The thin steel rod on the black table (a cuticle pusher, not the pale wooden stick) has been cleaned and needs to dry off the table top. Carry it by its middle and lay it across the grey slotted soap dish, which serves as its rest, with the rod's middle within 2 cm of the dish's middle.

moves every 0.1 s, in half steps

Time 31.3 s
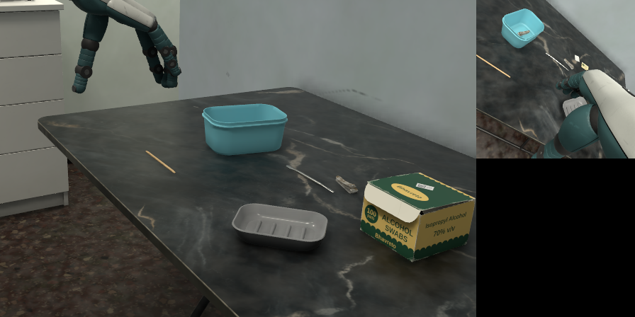C522 R460558455500600500584500554096t515488623i521606624m504606625r487607622l472604602e383520383

R497496501
Rm500498500
Ri498500500m500481499r500489501l500498501
Ri496500500m500456485r500458494l502476507
Ri495500500m502444462r502436467l506446496
Ri496500500m502457456r503447447l507438468
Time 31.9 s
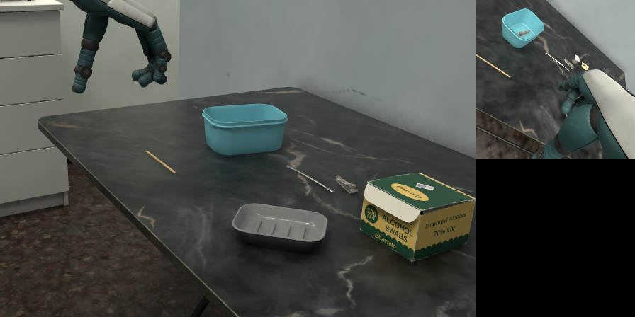C522 R460558455500600500584500554077t515488623i517605624m505554601r488552605l475565607e383520383

Rm502480467r502475452l504460454
Rl502486464
Rm500498493r500500493
Rt500501501i500498501m500500495r500500497l501501493
R500500500t500512502i500484500
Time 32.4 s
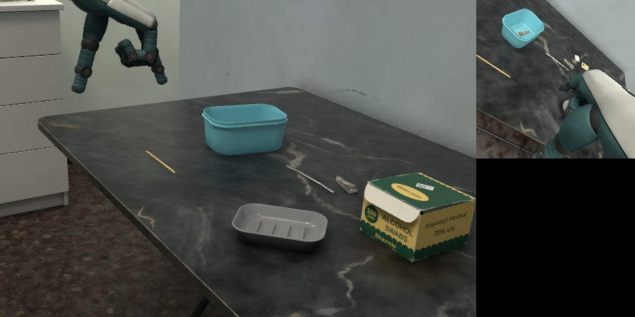C522 R460558455500600500584500554070t515488623i515604624m506543575r490540567l479539561e383520383

R501508498t500511501
R509524494t500514501l500500499
R515540491i500489486
R520544491502500501500i501488483
R518536494t500501497i501490485
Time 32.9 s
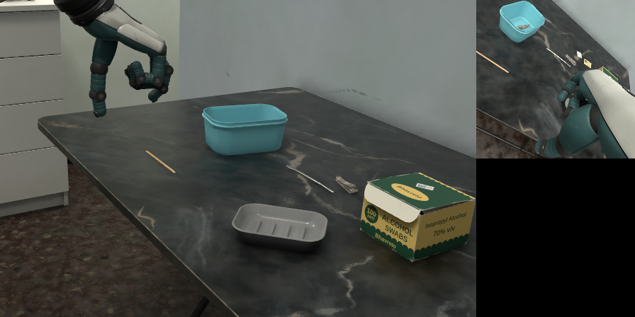C522 R463566453499600501584500554042t515504625i516578611m506544574r490540566l478539559e394538378

R514524497t500504494i501491494
R511522497t501510486i501490499
R513520499t500511483i501488500e566632522
R515522502t500510487i500495500e565626531
R515520502t500509493i500495500e532560520
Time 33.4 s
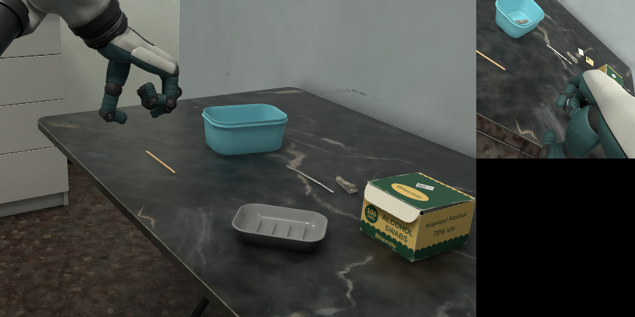C522 R467572453499600501584500554022t516517607i517566608m506543574r490540566l478539559e408565381

R511516502499500502500t501510498i500497500e500502500
Rt502511499e490486494
Rt501509500
Rt500499500i500497499
Rt500502498i501493497m500500498r500500498l501500498
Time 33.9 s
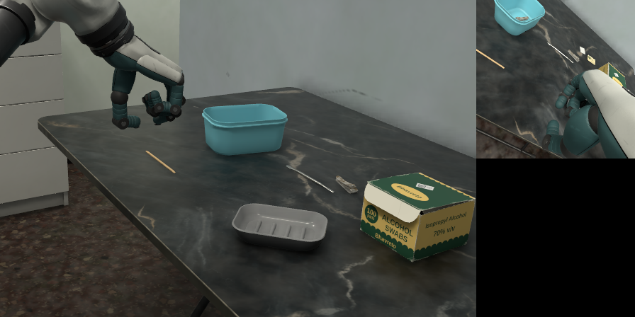C522 R468574453499600501584501554010t517528606i518563608m506543574r490540566l478539559e408565381

Rt500501500i500499500m500500501r500500501l501500500
Rm500500501r500500501
R502500501t500501500i500501500m500500501r500500501l500500501
R509508501t501501500i500501500
R518516502i500501500e518544516
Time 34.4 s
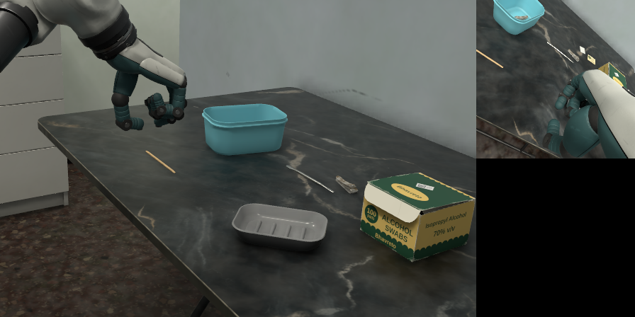C522 R470575453498600501584501554007t518530606i518562607m506543574r490540566l479539559e408565381

R524516508501500498500e550598548
R525514513e564620575
R525516516502500501500e560608582
R525512513e544576572
R527512514e537562570
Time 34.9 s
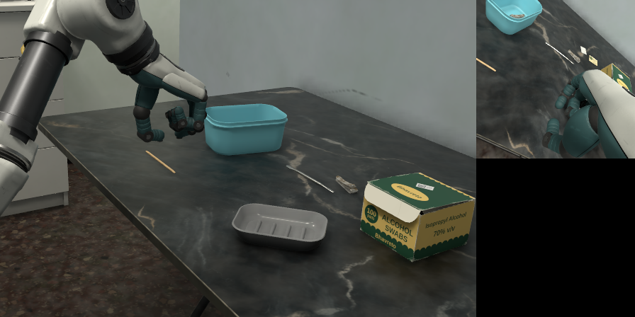C522 R477580455498600503584500554007t518531606i518563607m506543574r490540566l479539559e420587395

R540516523e544570600
R557522533500500500500
R571528544502500501500
R583526552502500501500
R589522558502500501500
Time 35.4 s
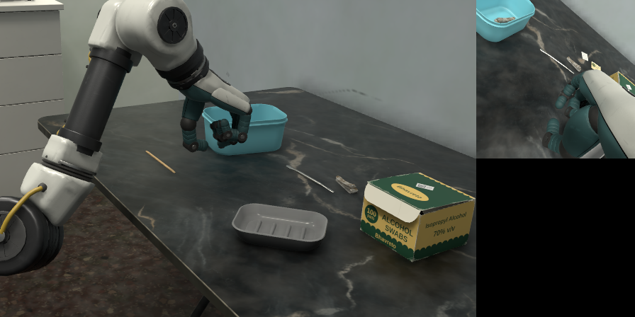C522 R493586465497600505584500554007t518531606i518563608m506543574r490540566l479539559e430600425

R591520562
R591518562500500500500
R593518563501500498500
R591516562503500499500
R586512558
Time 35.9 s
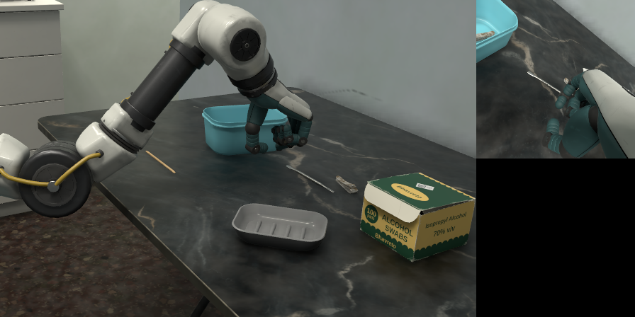C522 R515591480494600506584501555007t518531606i518563608m506543574r490540566l479539559e436593453

R579508551
R565506543502502497500
R553504536
R537502523
R522500514
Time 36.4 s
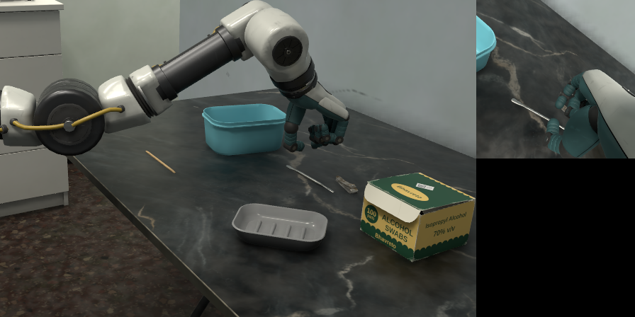C522 R529593489495600507584501554007t518531606i518563608m506543574r490540566l479539559e438573465

R508498505
R501496503501500498500
hold
hold
R495496497
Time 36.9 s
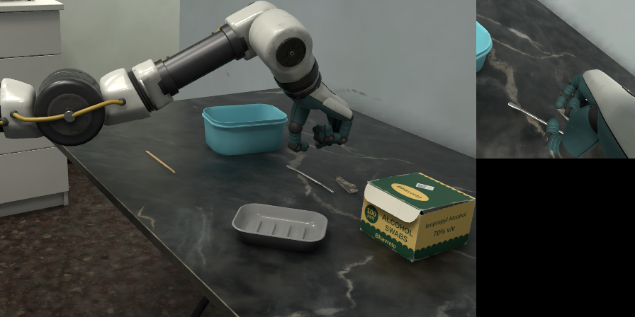C522 R530593490495600507584500555007t518531606i518563608m506543574r490540566l479539559e438570466

hold
R494496499
R489494498
R489492498
hold
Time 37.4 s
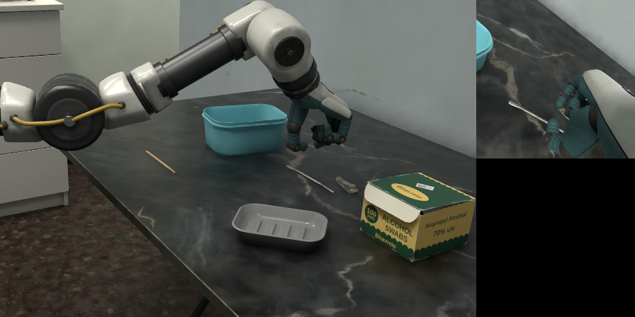C522 R530593489495600507584500554007t518531606i518563608m506543574r490540566l479539559e438572465

hold
hold
R496504500
R499514502
R501530503
R502540504
